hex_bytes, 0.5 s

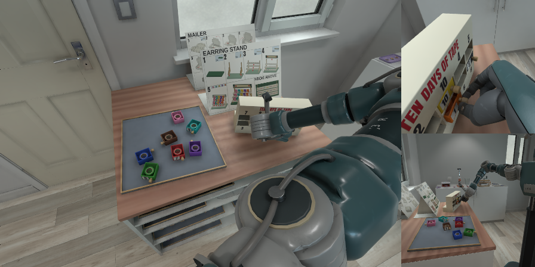R 303 533 510, 4 77 64, 100 0 -7, 0, tips 16 37 124, 16 57 125, 6 45 63, -10 42 57, -22 42 51. Base. Head -50 48. Camera 1420, 0 74 67, 100 0 0

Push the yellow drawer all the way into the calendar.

7A380D7AC7EE8087EDFEA800800800800800800800800800800800800800800800800800800800800
